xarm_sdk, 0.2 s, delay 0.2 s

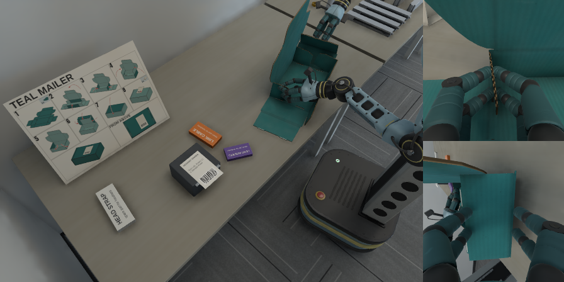R 442 -173 860, 10 76 -64, 5 -65 -76, 58, tips 19 -38 131, 19 36 131, -19 37 131, -19 -43 131. L 452 122 803, 89 7 -45, 6 -100 -3, 0, tips 19 4 130, 19 -8 130, -19 -5 130, -19 7 131. Base. Camera 221 946 1619, 33 -48 -81, -83 -56 -1
right.set_servo_cartesian([442.4, -172.6, 860.4, -130.2, -5.6, -2.5])
right.set_gripper_position(438)
right.move_thumb(18.6, -37.5, 131.4)
right.move_index(18.6, 36.3, 131.2)
right.move_middle(-18.6, 36.7, 131.2)
right.move_ring(-18.6, -42.7, 131.5)
left.set_servo_cartesian([452.2, 121.8, 803.4, -175.8, -63.4, -0.3])
left.set_gripper_position(0)
left.move_thumb(18.7, 4.4, 130.1)
left.move_index(18.6, -8.1, 129.8)
left.move_middle(-18.6, -5.0, 130.1)
left.move_ring(-18.6, 7.5, 130.8)
base.move(0.0, 0.0, 0.0)

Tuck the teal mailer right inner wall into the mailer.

right.set_servo_cartesian([437.1, -130.3, 844.0, -143.3, -15.8, -6.8])
right.set_gripper_position(348)
right.move_thumb(18.6, -32.2, 130.3)
right.move_index(18.6, 28.0, 130.2)
right.move_middle(-18.6, 28.1, 130.1)
right.move_ring(-18.6, -35.2, 131.2)
left.set_servo_cartesian([451.8, 121.7, 800.9, -174.8, -63.0, -1.4])
left.move_thumb(18.0, -14.6, 118.8)
left.move_index(18.6, 26.6, 104.7)
left.move_middle(-18.6, 25.9, 108.4)
left.move_ring(-18.6, -26.7, 105.4)
base.move(0.0, -0.1, 0.0)
